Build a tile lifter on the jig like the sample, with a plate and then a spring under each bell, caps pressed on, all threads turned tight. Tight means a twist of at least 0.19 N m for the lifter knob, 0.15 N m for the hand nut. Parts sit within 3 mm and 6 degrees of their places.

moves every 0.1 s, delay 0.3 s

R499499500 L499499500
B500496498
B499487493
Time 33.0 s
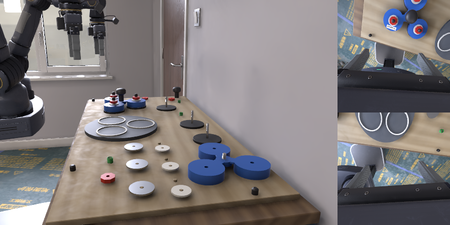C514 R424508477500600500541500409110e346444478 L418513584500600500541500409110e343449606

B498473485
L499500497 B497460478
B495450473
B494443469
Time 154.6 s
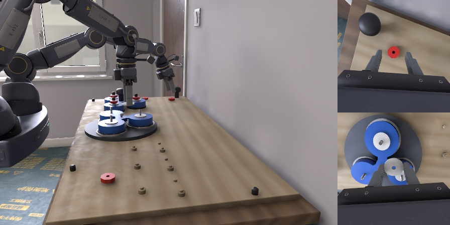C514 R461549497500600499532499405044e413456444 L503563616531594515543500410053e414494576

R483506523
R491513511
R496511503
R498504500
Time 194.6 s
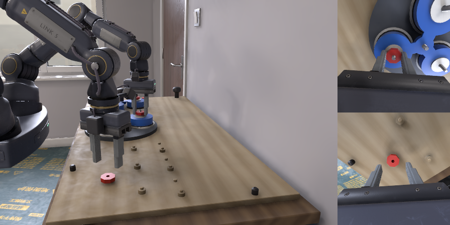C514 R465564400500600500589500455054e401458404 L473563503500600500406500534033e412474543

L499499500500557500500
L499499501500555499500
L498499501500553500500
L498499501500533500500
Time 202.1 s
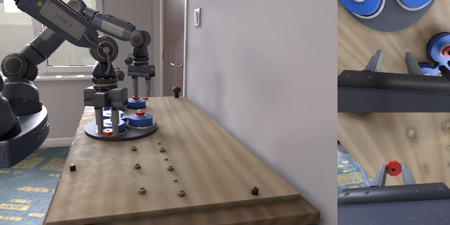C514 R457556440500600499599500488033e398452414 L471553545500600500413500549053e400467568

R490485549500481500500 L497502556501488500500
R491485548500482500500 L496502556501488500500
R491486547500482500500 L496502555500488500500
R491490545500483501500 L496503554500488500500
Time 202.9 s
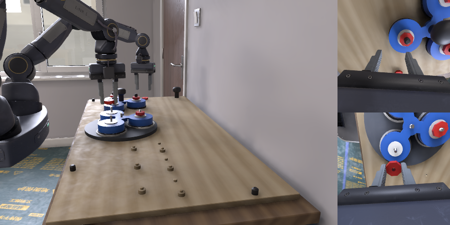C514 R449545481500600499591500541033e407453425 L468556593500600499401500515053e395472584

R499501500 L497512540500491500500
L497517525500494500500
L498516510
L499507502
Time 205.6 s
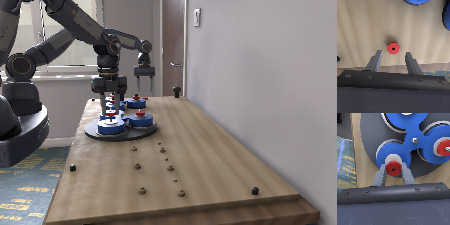C514 R450558482500600500589500546033e413457427 L467564619500600500400500495053e397483591

hold
hold
R499499499500481500500
R499499499500462500500
R500499499500455500500
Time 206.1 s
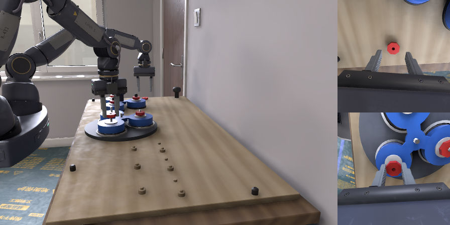C514 R450559482500600500589500546033e414457427 L467564619500600500400500495053e397483591

R500500499500455500500
R499500500500455500500
R499499499500455500500
R499499499500456500500
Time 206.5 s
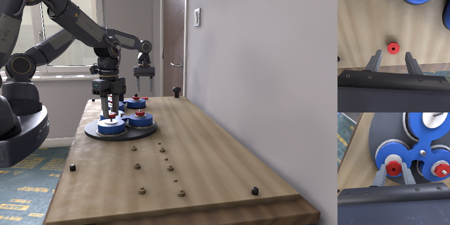C514 R450559482500600500546500589033e416460424 L467564619500600500400500495053e397483591

R499500499500455500500
R499500499500454500500
R499500499501458500500
R499502499501473500500
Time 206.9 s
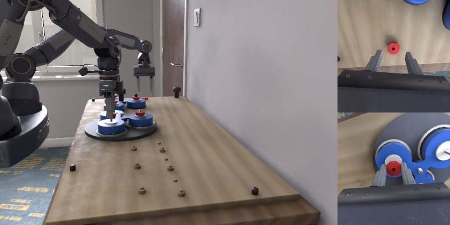C514 R450559482500600500481500598033e419463421 L467564619500600500400500495053e397483591

R499504500
R499505500
R499505499500504500500e504504500
R499503499500523500500e501500503
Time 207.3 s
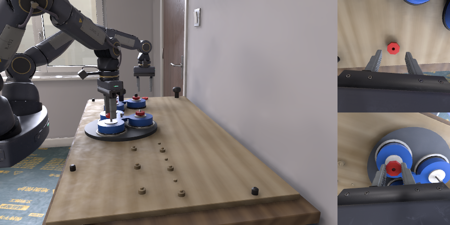C514 R450560482500600500443500582033e421466418 L467564619500600500400500495053e397483591

R499500499500544500500
R499499500500555500500
R499499500500555500500
R499499499500555500500
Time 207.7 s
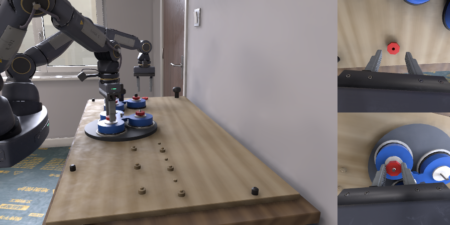C514 R450561482500600500484500599033e420465420 L467564619500600500400500495053e397483591

R499499499500557500500
R499499499500556500500
R499499499500555500500
R499499499500556500500
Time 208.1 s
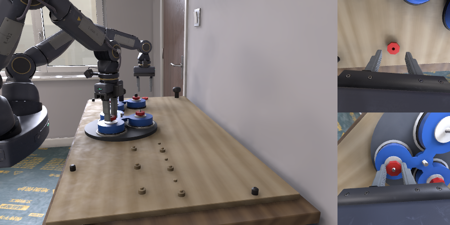C514 R450562482500600500562500578033e417460425 L467564619500600500400500495053e397483591

R499499499500555500500
R499499499500556500500
R499499499500556500500
R499499499500557500500
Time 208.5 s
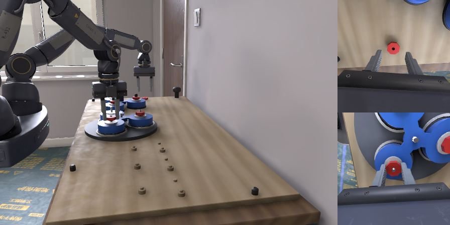C514 R450562482500600500600500507033e413457430 L467564619500600500400500495053e397483591

R499499499500556500500
R499499499500556500500
R499499499500556500500
R499499499500556500500
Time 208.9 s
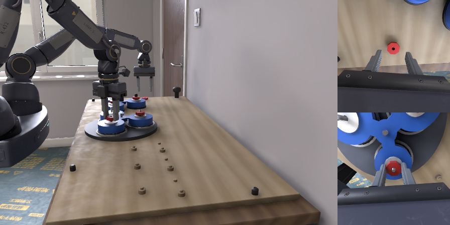C514 R450562482500600500571500430033e410454435 L467564619500600500400500495053e397483591

R499499499500556500500
R499499499500556500500e496497511
R499499499500557500500
R499499499500556500500
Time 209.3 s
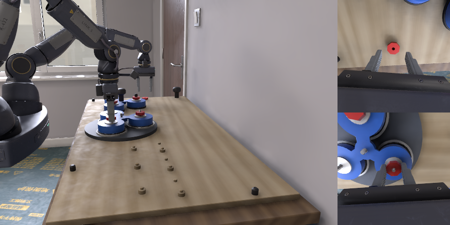C514 R450562482500600500507500400033e407452440 L467564619500600500400500495053e397483591

R499499499500555500500
R499499499500556500500
R499499500500556500500
R499499500500557500500
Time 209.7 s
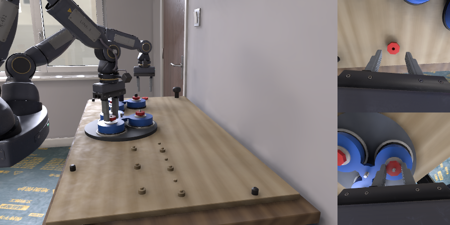C514 R450562482500600500430500428033e404450446 L467564619500600500400500495053e397483591

R499499500500555500500
R499499499500556500500
R499499499500557499500
R499499499500556500500
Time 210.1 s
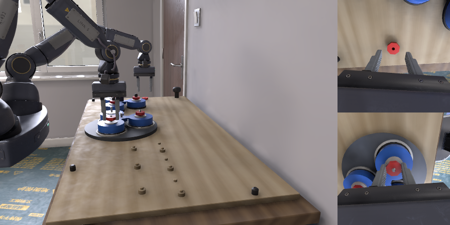C514 R450562482500600500400500504033e401449453 L467564619500600500400500495053e397483591

R499500499500553500500e490502524
R500499499500532499500
R500499499500512500500
hold
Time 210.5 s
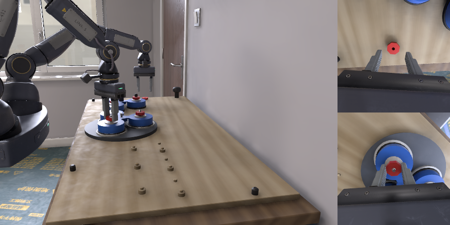C514 R450562482500600500435500576033e396449462 L467564619500600500400500495053e397483591

hold
R500499499500499499511
hold
hold
hold
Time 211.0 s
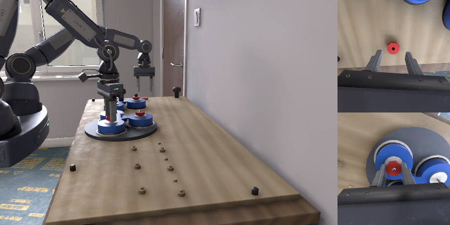C514 R450562482500600500443500583033e396449464 L467564619500600500400500495053e397483591

hold
hold
R498500499500496500500e499501504
R499500499500477500500e500501502
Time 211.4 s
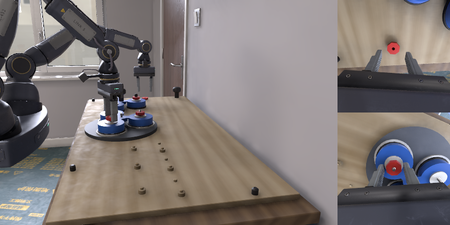C514 R450562482500600500443500582044e395449464 L467564620500600500400500495053e397483591

R499500499500456500500
R499499499500446500500
R499499498500443500500
R499500499500444500500
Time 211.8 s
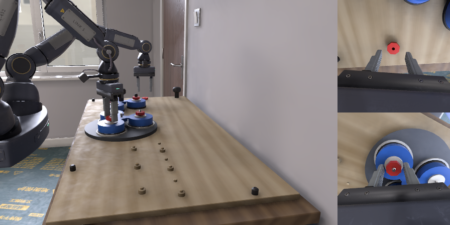C514 R450562482500600500426500567044e396449463 L467564620500600499400500495053e397483591

R499500499500445500500
R499499499500443501500
R499499499500445501500
R500499499500445500500
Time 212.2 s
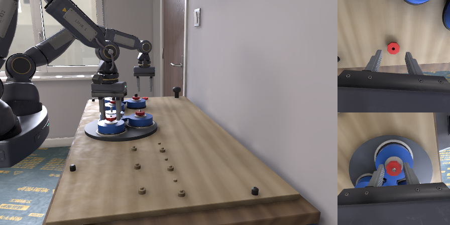C514 R450562482500600500402500479044e400449454 L467564619500600500400500495053e397483591

R500499499501444500500
R499500499500443500500
R499500499500444500500
R499499499500445500500
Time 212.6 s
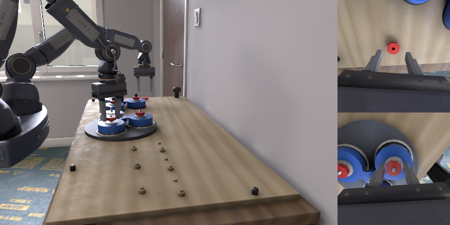C514 R450562482500600500450500413044e404450447 L467564619500600500400500495053e397483591

R499499499500445500500
R499500499500444500500
R499500500500444500500
R499499500500445500500
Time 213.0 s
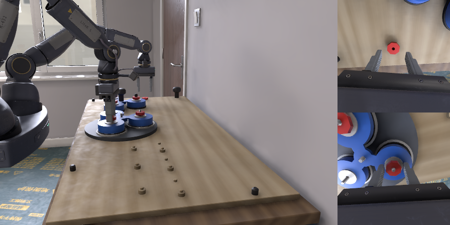C514 R450562482500600500531500405044e407452441 L467564619500600500400500495053e397483591

R499499499500445500500
R499500499500444500500
R499500499500444500500
R499499499500445500500
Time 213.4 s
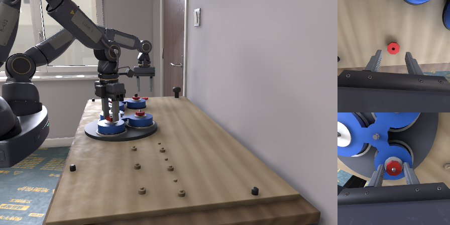C514 R450562482500600500586500450044e410454435 L467564619500600500400500495053e397483591

R499499499500444500500
R500500499500445500500
R500500499500444500500
R499500500500445500500
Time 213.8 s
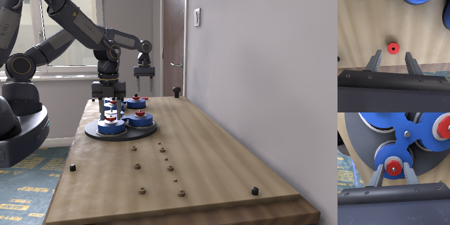C514 R450562482500600500591500540044e413456430 L467564619500600500400500495053e397483591

R499499500500444500500
R499499499500443500500
R499500499500444500500
R498500499500444500500e511513487
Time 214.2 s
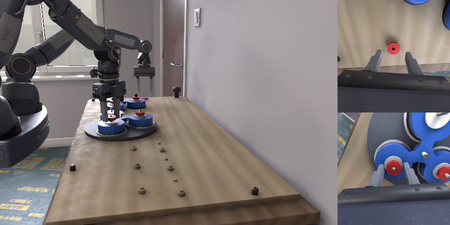C514 R450562482500600500531500595044e416460426 L467564619500600500400500495053e397483591

R499500499500448500500
R500500499500468500500
hold
R499499499
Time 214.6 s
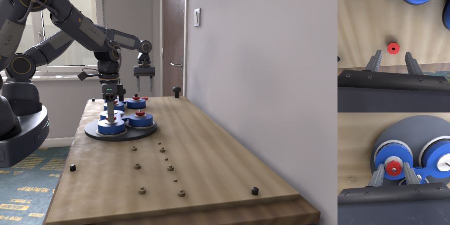C514 R450562482500600500452500588044e420465420 L467564619500600500400500495053e397483591

R499499499500500500460
R499499499500500500460
R499499500500500500460 L499499499
R499500500500500500460
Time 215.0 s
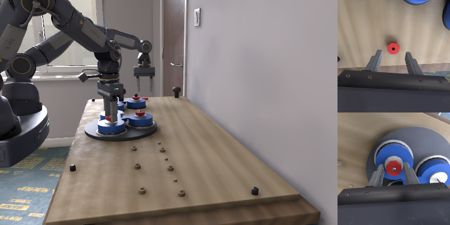C514 R450562482500600500443500582044e421465420 L467564619500600500400500495053e397483591

R499500499
hold
R499500499501504500500
R499500499500523500500
R499500499500544500500
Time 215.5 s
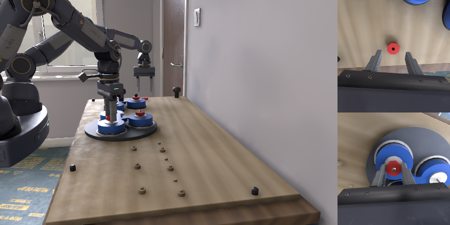C514 R450562482500600500443500582033e421465420 L467564619500600500400500495053e397483591

R499500499500555500500
R499500499500557500500
R499500499500556500500
R499500499500556500500
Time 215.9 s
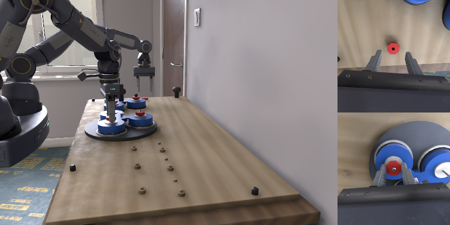C514 R450562482500600500483500599033e419462423 L467564619500600500400500495053e397483591

R499500499500556500500
R499500499500556499500
R499500499500556499500
R499500499500557500500
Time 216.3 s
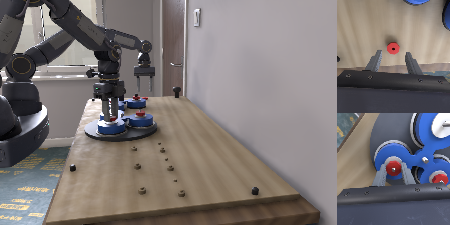C514 R450562482500600500563500578033e415458428 L467564619500600500400500495053e397483591

R499500499500555500500
R499500499500555500500e496496510
R499500499500556500500
R499500499500556500500
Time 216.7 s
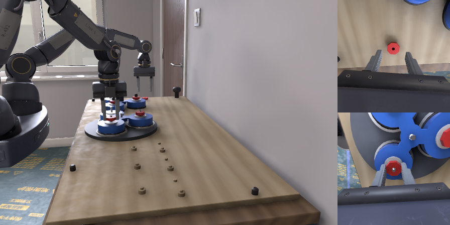C514 R450562482500600500600500495033e412455433 L467564619500600500400500495053e397483591

R499500499499555500500
R499500499499557500500
R499500499500555500500
R499500499500556500500
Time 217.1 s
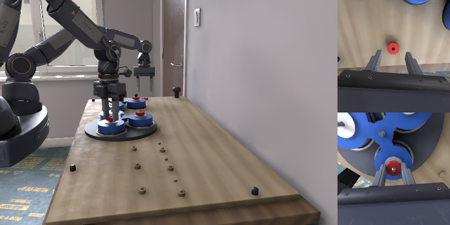C514 R450562482500600500571500430033e409453437 L467564619500600500400500495053e397483591

R499500499500555500500
R499500499500556500500
R499500499500556500500
R499500499500556500500
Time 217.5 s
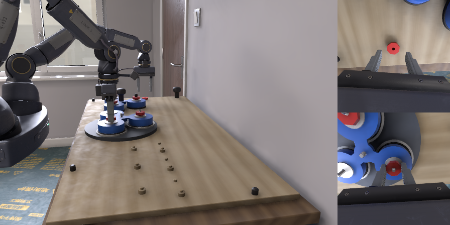C514 R450562482500600500495500400033e406451443 L467564619500600500400500495053e397483591

R499500499500556500500
R499500499500555500500
R499500499500556500500
R499500499500555500500
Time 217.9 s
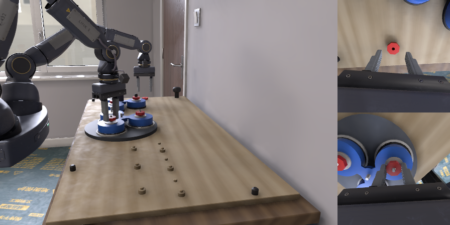C514 R450562482500600500423500436033e402449450 L467564619500600500400500495053e397483591

R499500499500556500500e494501517
R499500499500556500500
R499500499500556500500
R499500499500551500500e490503528
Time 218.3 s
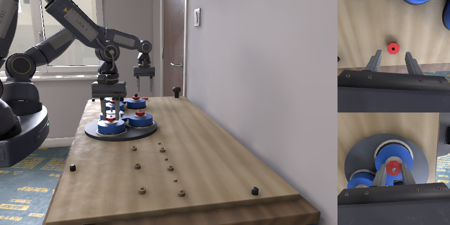C514 R450562482500600500401500514033e398449457 L467564619500600500400500495053e397483591

R499500499500532500500
R499500499500512500500
hold
hold
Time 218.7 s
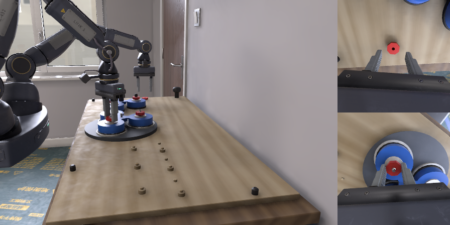C514 R450562482500600500442500581033e394450467 L467564620500600500400500495053e397483591

R499500499500500500511
hold
hold
hold
hold
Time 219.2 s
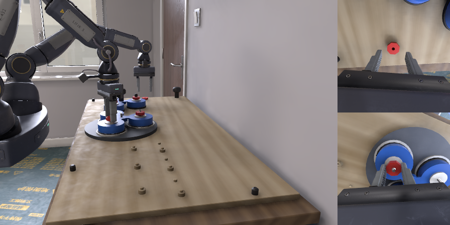C514 R450562482500600500443500582033e394450467 L467564619500600500400500495053e397483591

hold
R500499499500487500500
R500499499500465500500
R499499499501450500500
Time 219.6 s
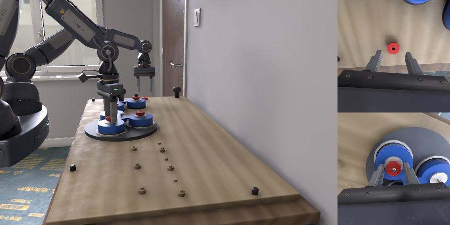C514 R450562482500600500441500581044e394450467 L467564619500600500400500495053e397483591

R499500499501445500500
R499499498500445500500
R499499499500443500500
R499499499500444500500
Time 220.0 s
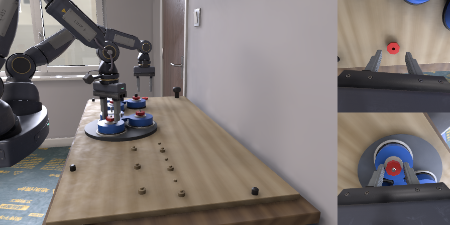C514 R450562482500600500402500521044e398449460 L467564619500600500400500495053e397483591

R500500499500445500500
R499500499500444500500
R499500499500444500500
R499499499500445500500
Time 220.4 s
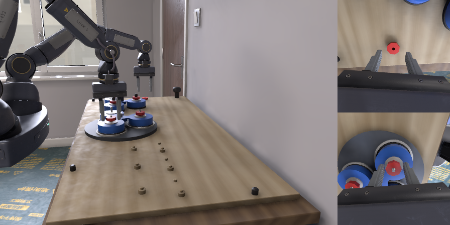C514 R450562482500600500419500441044e402449452 L467564619500600500400500495053e397483591

R499499499500444500500
R499499499500443501500
R499500499500444501500
R500500499500444500500
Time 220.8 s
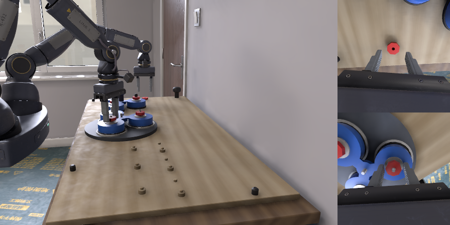C514 R450562482500600500479500402044e405450445 L467564619500600500400500495053e397483591

R499500499500444500500
R499499500500445500500
R499499499500444500500
R499499499500443500500
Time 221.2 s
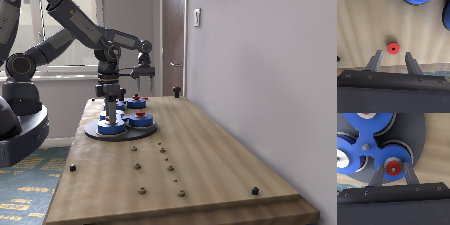C514 R450562482500600500559500419044e409452439 L467564619500600500400500495053e397483591

R499500499500445500500
R500500500500444500500
R499500499500445500500
R499499499500443500500
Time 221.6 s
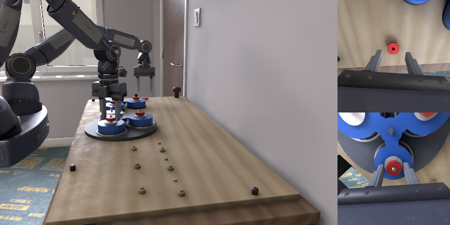C514 R450562482500600500600500499044e412455434 L467564619500600500400500495053e397483591

R499499499500444500500
R499500499500445500500
R499500499500444500500
R499499500500445500500
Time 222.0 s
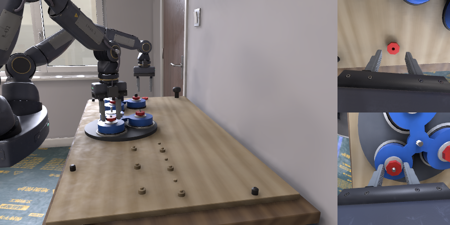C514 R450562482500600500575500566044e415458429 L467564619500600500400500495053e397483591

R499499500500443500500
R500500499500444500500
R499500499500444500500
R499499499500456500500
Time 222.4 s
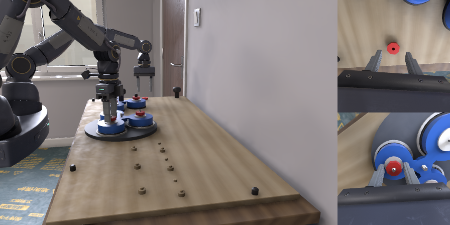C514 R450562482500600500500500600044e418461424 L467564619500600500400500495053e397483591

R499500499500479500500
hold
hold
R499499500500501500460
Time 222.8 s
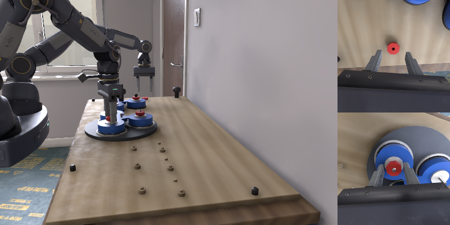C514 R450562482500600500443500582044e420464421 L467564619500600500400500495053e397483591

R499499500500501500460
R499499499500500500460
hold
hold
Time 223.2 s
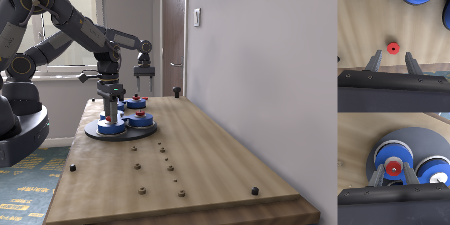C514 R450562482500600500443500582044e420464421 L467564619500600500400500495053e397483591

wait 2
R500500499500500500490
R500500499500513500490
R500500500500535500490
R500500499500550500500
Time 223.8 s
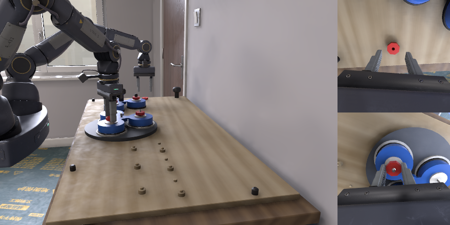C514 R450562482500600500443500582033e420464421 L467564619500600500400500495053e397483591

R500500499500556500500
R500500499500557500500
R500500499500557499500
R500500499500558499500
